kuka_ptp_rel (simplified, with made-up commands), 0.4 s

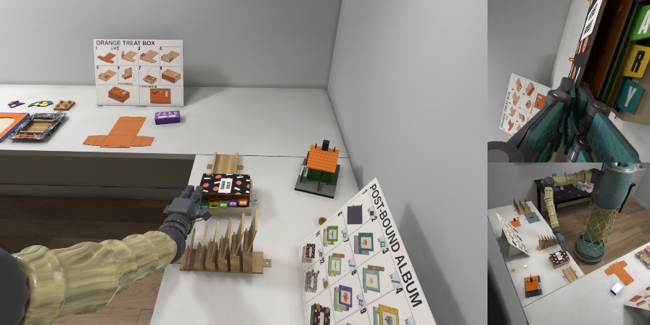R joints 87 52 46 93 86 -36 88, 841 -263 931, 72 67 -17, -11 -13 -98, 1. Torso joints 812. Base. Camera 526 -903 1603, 48 61 -63, 78 -62 -1

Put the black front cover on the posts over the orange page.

PTP_REL {A1 0.05, A2 -0.15, A3 -0.19, A4 -0.31, A5 -0.63, A6 -0.25, A7 0.72}
GRIP(12.0)
